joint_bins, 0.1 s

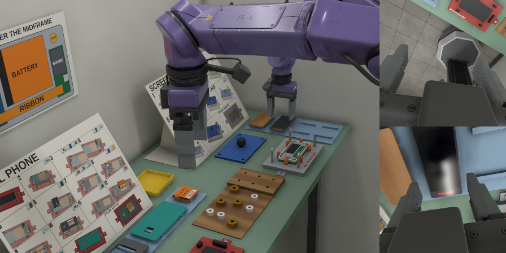R joints 128 43 -24 79 5 -43 77, 412 -611 56, 0 0 -100, -95 32 0, 66. L joints 152 36 33 89 -12 -102 57, 518 277 394, 0 0 -100, 0 -100 0, 94. Torso joints 794. Base. Camera 328 1031 803, 22 -88 -43, -97 -21 -7

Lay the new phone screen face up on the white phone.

126 130 129 126 128 127 127 178 128 128 128 128 128 128 128 255 128 128 128 128
